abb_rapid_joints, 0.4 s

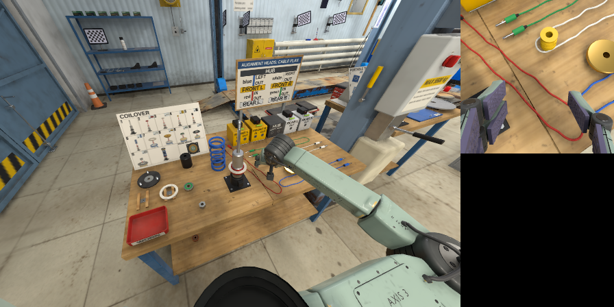R joints 63 86 -83 124 -117 76 -124, 760 12 129, 56 9 -82, 12 -99 -3, 73. Torso joints 605. Base. Head 17 41. Camera 237 25 622, 72 22 -66, 30 -96 0
MoveAbsJ [63.3,86.5,-83.5,124.5,-116.6,75.9,-123.5], vmax, fine, tool0;
g_MoveTo 73.4;
Set_torso [604.5];
Set_base [0.0,0.0,0.0];
Set_head [17.2,40.9];

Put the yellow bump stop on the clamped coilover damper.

MoveAbsJ [53.6,84.7,-87.3,106.9,-121.7,71.7,-126.8], vmax, fine, tool0;
g_MoveTo 56.8;
Set_torso [606.5];
Set_head [17.0,40.9];
